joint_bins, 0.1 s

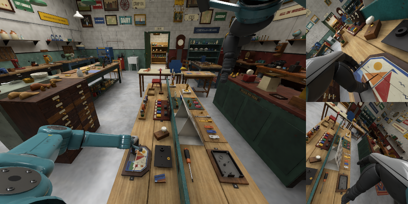R joints 118 -7 -60 59 62 -110 58, 484 46 589, 0 0 -100, 100 0 0, 96, tips 15 -12 123, 21 106 124, 4 106 125. L joints 43 64 -76 93 19 -49 88, 468 429 28, 4 2 -100, -89 -45 -5, 49, tips 15 -10 125, 21 -75 126, 4 -74 126. Torso joints 438. Base. Camera 108 50 663, 74 48 -47, 55 -84 0

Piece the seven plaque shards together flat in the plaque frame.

128 128 128 128 128 128 128 255 128 128 128 128 128 128 128 128 128 132 131 128 132 138 126 119 140 128 129 128 128 126 128 128 127 128 128 128 128 128
